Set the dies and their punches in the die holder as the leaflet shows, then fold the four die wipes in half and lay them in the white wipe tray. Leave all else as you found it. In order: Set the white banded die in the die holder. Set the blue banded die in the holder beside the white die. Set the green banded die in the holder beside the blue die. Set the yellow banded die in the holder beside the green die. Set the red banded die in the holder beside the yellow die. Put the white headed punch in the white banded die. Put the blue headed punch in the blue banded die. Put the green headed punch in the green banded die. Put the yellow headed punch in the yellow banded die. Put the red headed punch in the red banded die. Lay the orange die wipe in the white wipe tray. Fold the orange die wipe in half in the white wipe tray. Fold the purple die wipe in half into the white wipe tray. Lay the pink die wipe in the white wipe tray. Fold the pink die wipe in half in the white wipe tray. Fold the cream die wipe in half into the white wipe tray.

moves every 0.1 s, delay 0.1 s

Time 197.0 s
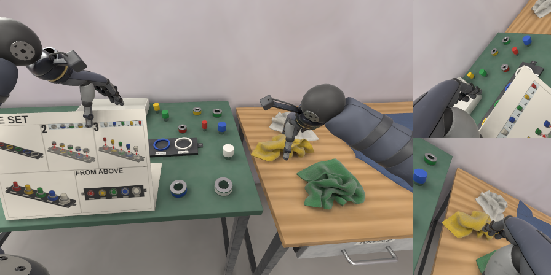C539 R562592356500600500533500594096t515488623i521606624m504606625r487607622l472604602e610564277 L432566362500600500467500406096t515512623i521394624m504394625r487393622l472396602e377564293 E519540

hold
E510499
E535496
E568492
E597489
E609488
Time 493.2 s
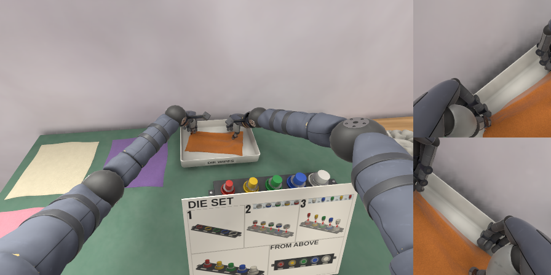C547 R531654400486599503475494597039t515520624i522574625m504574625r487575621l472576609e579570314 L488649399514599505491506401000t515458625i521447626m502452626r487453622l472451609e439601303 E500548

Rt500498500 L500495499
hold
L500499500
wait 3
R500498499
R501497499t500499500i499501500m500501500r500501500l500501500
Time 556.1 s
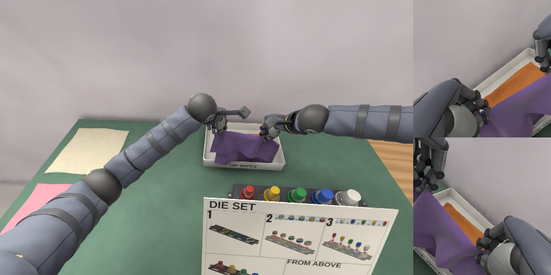C547 R555622362489599501484497599000t515545622i523555626m504552624r487549622l473550609e619539289 L515617365514599499479502402000t516451621i525443626m504445624r489453620l473448610e438600304 E500548

hold
hold
hold
hold
hold
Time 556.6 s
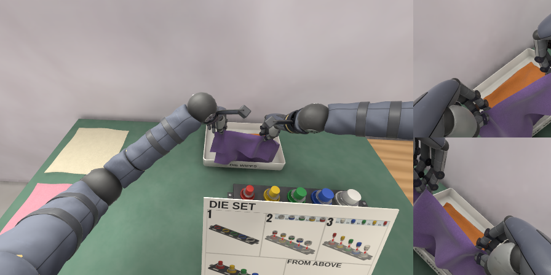C547 R554622362489599501484497599000t515545622i523555626m504552624r487549622l473550609e619539290 L515617365514599499479502402000t516451621i525443626m504445624r489453620l473448610e438600304 E500548

hold
hold
hold
hold
R500500501 L499500501
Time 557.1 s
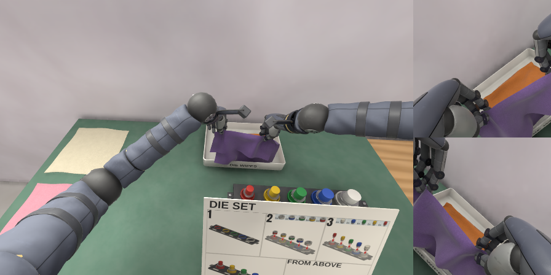C547 R554622362489599501484497599000t515545622i523555626m504552624r487549622l473550609e619539290 L515617365514599499479502402000t516451621i525443626m504445624r489453620l473448610e438600303 E500548

R500500502 L499500502
R501499504e501505500 L500500504
R501499506e500506501 L500500506
R501500508e498504503 L500500508500501500500
R500499509e495499505 L500499510
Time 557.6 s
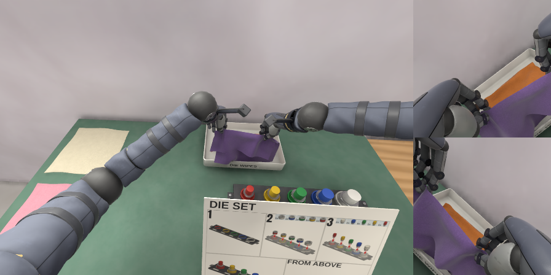C547 R555622364489599501484497599000t515545622i523555626m504552624r487549622l473550609e619541290 L515617367514599499478502402000t516451621i525443626m504445624r489453620l473448610e439599304 E500548

R501499511e495498505 L500499512
R501499511 L500499512
R501501510500500499500 L500502511
R500505508 L499505509
R500509504 L499508503
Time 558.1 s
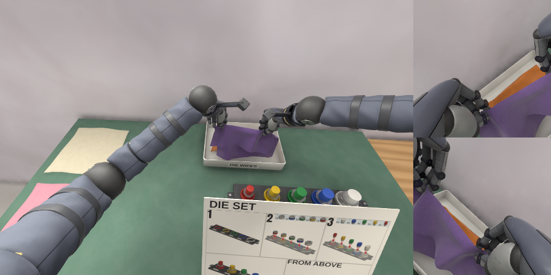C547 R555622369490599501484497599000t515545622i523555626m504552624r487549622l473550609e616541293 L515618373514599499478502403000t516451621i525443626m504445624r489453620l473448610e441597306 E500548

R500511499 L499510498
R500511497500500500500 L499512495
R500512497 L499512495
R500513498 L499513496
R500513500 L499513499
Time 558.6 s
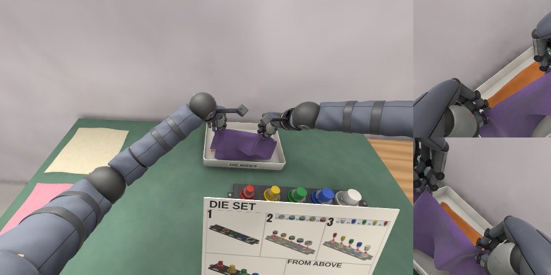C547 R555628369490599501484498599000t515545622i523555626m504552624r487549622l473550609e616545294 L515623372514599499478502403000t516451621i525443626m504445624r489453620l473448610e440600304 E500548

R500512502 L499513501
R500511503 L499513502
R501511503 L500512503
R501510503 L500511503
R500508503 L500509502
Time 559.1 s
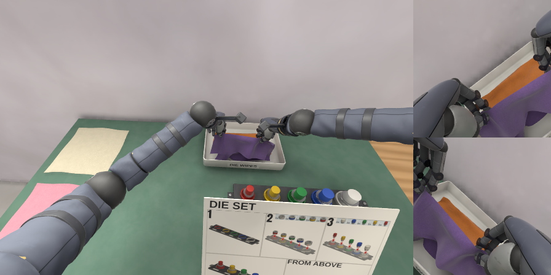C547 R555634369490599501484498599000t515545622i523555626m504552624r487549622l473550609e615548295 L515630373514599499478502403000t516451621i525443626m504445624r489453620l473448610e440602302 E500548

R500506503 L499507502
R500504502 L499505502
R500503501
hold
hold
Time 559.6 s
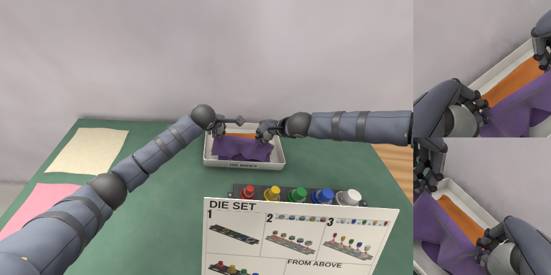C547 R555637370490599501484498599000t515545622i523555626m504552624r487549622l473550609e614550296 L515633374514599499478502403000t516451621i525443626m504445624r489453620l473448610e441603302 E500548

hold
hold
R500500500
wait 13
R500500501 L499501501
R500500502 L499501502
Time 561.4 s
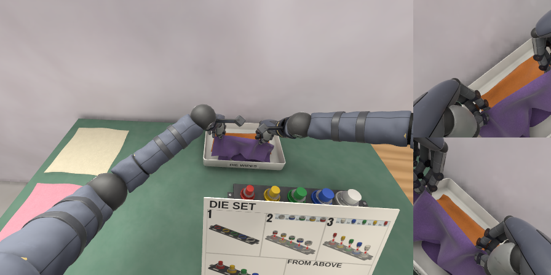C547 R555637371490599501484498599000t515545622i523555626m504552624r487549622l473550609e614550296 L515633374514599499478502403000t516451621i525443626m504445624r489453620l473448610e441603302 E500548

R500501503 L500501504
R501501505501500500500e497499503 L500501506
R501502507e496499504 L500501508501500499500
R501502509501500500500e494499505 L500501509
R501502510e495502505 L500502511501500500500
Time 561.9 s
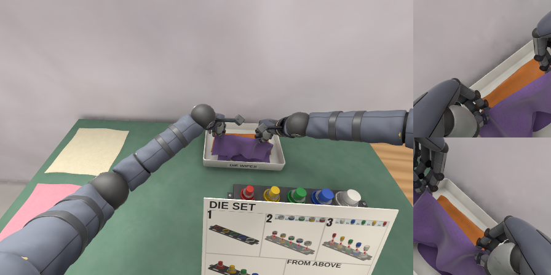C547 R555638374490599502484497599000t515545622i523555626m504552624r487549622l473550609e612550298 L516634378515599499478503403000t516451621i525443626m504445624r489453620l473448610e442602303 E500548

R501502511502500499500e495504505 L500503513
R501503511 L500502513502500500500
R501503511501500500500 L500503512
R501502511502500500500 L500502512502499500500
R501502511 L500502513
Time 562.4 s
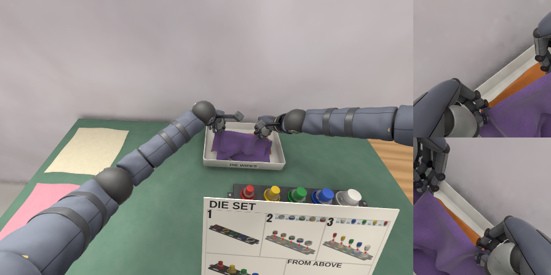C547 R556639380490599504484494599000t515545622i523555626m504552624r487549622l473550609e609551300 L516635384515599502478505403000t516451621i525443626m504445624r489453620l473448610e445600304 E500548

R501502511501500500500 L500502513502500500500
R501503511502500500500 L500502513
R501503510 L499503512502500500500
R501502510 L500502510
R501501508501500500500 L500501509
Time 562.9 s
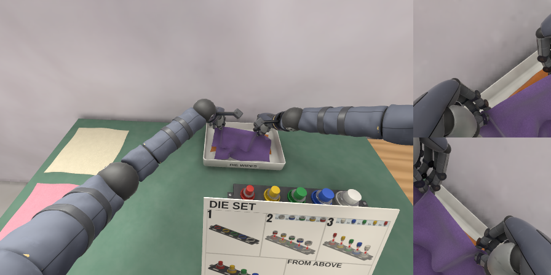C547 R556640385490599506484492598000t515545622i523555626m504552624r487549622l473550609e606553303 L517637391515599504478507403000t516451621i525443626m504445624r489453620l473448610e449597306 E500548

R501501506 L499501507
R500501504 L499501505501500500500
R500501502
L499500501
hold
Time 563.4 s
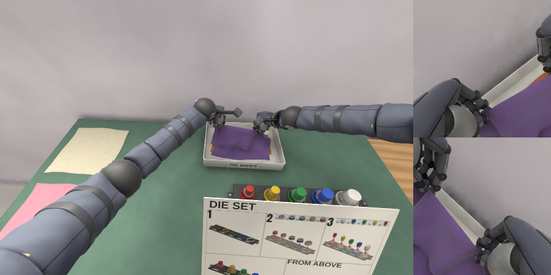C547 R557641388490599507484491598000t515545622i523555626m504552624r487549622l473550609e605553304 L517637393515599505478508403000t516451621i525443626m504445624r489453620l473448610e450596307 E500548

hold
L499499500
R500499499501500500500 L499498499
R500497498 L499497498
R500495497 L499495497
R500493497 L499493496501499500500
R500493495 L498493494
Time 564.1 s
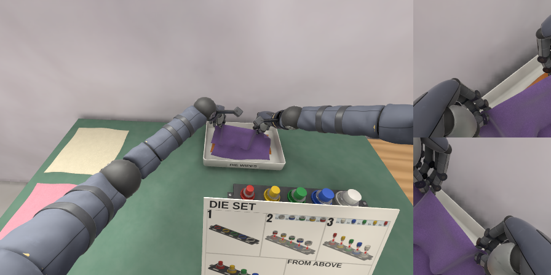C547 R556639387490599508484490598000t515545622i523555626m504552624r487549622l473550609e606553303 L517635392515599505478509403000t516451621i525443626m504445624r489453620l473448610e449596306 E500548

R500494492 L498494491
R500495490499499499500 L499495490499500501500
R501497489498500499500e504493497 L499497489498500501500e494500500
R501498488498500500500e506495496 L499498489497500500500
R500499488498500500500e505496496 L499499489e497501499
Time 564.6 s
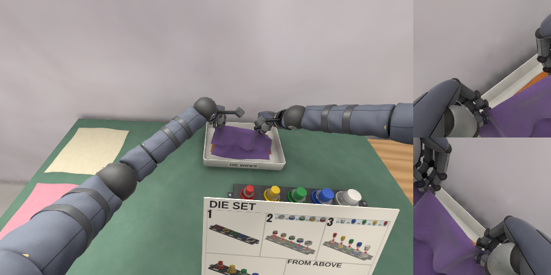C547 R556637382491599506484492598000t515545622i523555626m504552624r487549622l473550609e609550300 L516633387514599504479507403000t516451621i525443626m504445624r489453620l473448610e446598305 E500548

R500500488498500500500 L499499488498500500500e495505498
R500499488498500500500 L499499487498500500500
R500499488498500500500 L499499488498500500500
R500499489498500500500 L499499490498500501500
R500501490 L499500491498500501500
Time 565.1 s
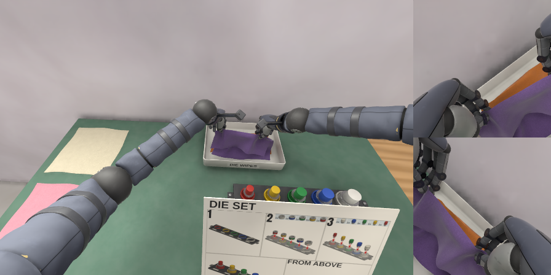C547 R556636375490599503484496599000t515545622i523555626m504552624r487549622l473550609e612549298 L516632381514599501479504402000t516451621i525443626m504445624r489453620l473448610e444600304 E500548

R500502492499500500500 L499502493
R500504494 L499503495
R500503497 L499503497
R500502498 L499502499
hold
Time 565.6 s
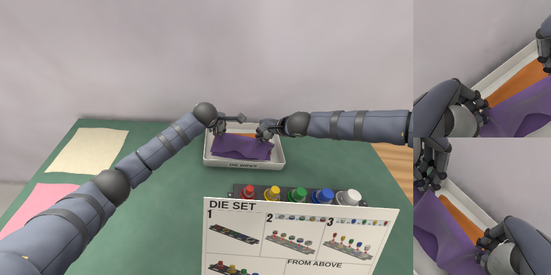C547 R556637372490600502484497599000t515545622i523555626m504552624r487549622l473550609e613550297 L516634378513599500479503402000t516451621i525443626m504445624r489453620l473448610e443601303 E500548

hold
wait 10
R501501500 L500500500
R501502501 L500501501
R502503501 L501503502499501499500
R503504502499500501500 L501504503
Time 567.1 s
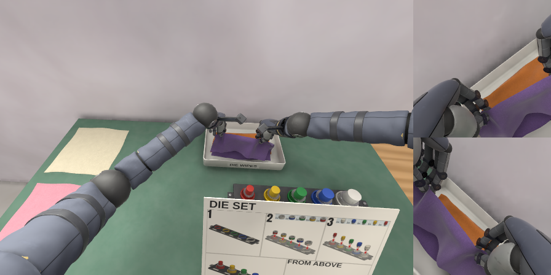C547 R556638372490600502484497599000t515545622i523555626m504552624r487549622l473550609e613550297 L516634378514599499479502402000t516451621i525443626m504445624r489453620l473448610e443601303 E500548

R503506504 L501505504
R503506505 L502506506
R502506506501500500500 L502506508501500500500
R502506507502500500500e496502504 L501505509502500500500
R502506507503500500500e497504503 L500505510503500500500e501501501
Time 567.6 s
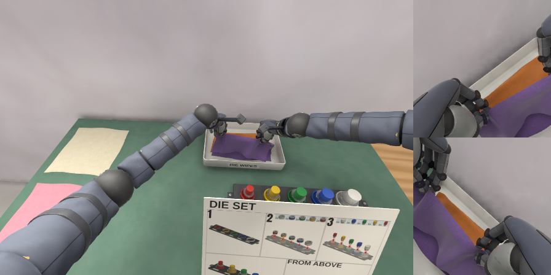C547 R557641375489599502484497599000t515545622i523555626m504552624r487549622l473550609e611552299 L517637381514599499478503402000t516451621i525443626m504445624r489453620l473448610e445601304 E500548

R502504508503500499500e498507501 L501505511503500500500e504496501
R501504508503500500500e499507500 L501504511503500500500
R502505507503500500500 L501505510503500500500
R501506507 L500506509503500500500
R501507507502500499500 L500507509
